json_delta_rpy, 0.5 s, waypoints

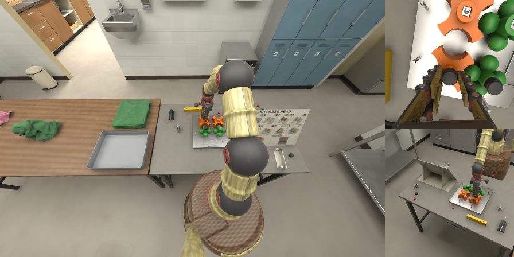R 600 -166 923, 0 0 -100, -100 7 0, 29. Base. Camera 44 163 1739, 51 -20 -84, -37 -93 0

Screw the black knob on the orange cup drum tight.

{"arm": {"position": {"x": 0.1, "y": -0.1, "z": 1.1}, "rotation": {"roll": 0.0, "pitch": 0.1, "yaw": -59.1}, "grip": 0.33}, "base": {"forward": 0.0, "left": 0.1, "turn_left": 0.0}}
